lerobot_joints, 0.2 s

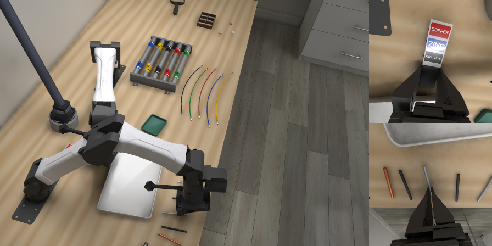R joints 9 45 65 62 91 -3, 502 -234 816, 14 0 -99, -21 98 -3, 5. L joints 70 46 66 72 81 65, 147 -121 816, -17 1 -99, 8 100 0, 36. Camera 548 -837 1864, -9 68 -73, 96 25 11
{"right_j1.pos": 9.4, "right_j2.pos": 45.0, "right_j3.pos": 65.0, "right_j4.pos": 62.3, "right_j5.pos": 91.3, "right_j6.pos": -3.0, "right_grip.pos": 6, "left_j1.pos": 69.6, "left_j2.pos": 46.5, "left_j3.pos": 65.5, "left_j4.pos": 72.2, "left_j5.pos": 81.2, "left_j6.pos": 64.7, "left_grip.pos": 48}

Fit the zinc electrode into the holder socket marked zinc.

{"right_j1.pos": 9.3, "right_j2.pos": 41.3, "right_j3.pos": 67.7, "right_j4.pos": 62.7, "right_j5.pos": 90.0, "right_j6.pos": -1.3, "right_grip.pos": 0, "left_j1.pos": 67.1, "left_j2.pos": 42.8, "left_j3.pos": 67.1, "left_j4.pos": 72.8, "left_j5.pos": 81.5, "left_j6.pos": 67.2, "left_grip.pos": 34}
